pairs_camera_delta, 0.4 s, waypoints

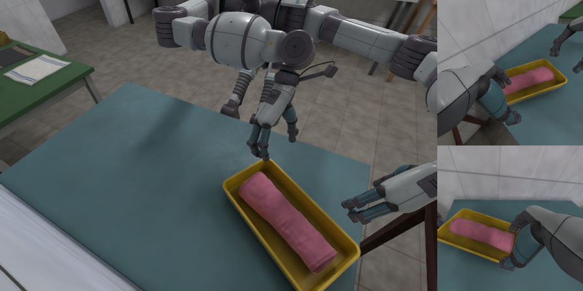R 169 1 628, 26 79 55, -84 47 -27, 84, tips 21 5 153, 29 110 155, 6 110 155. L 349 118 520, -10 36 93, 84 -47 27, 85, tips 22 -5 153, 30 -110 155, 6 -110 155. Base. Camera 676, -3 -65 -76

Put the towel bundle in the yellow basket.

done
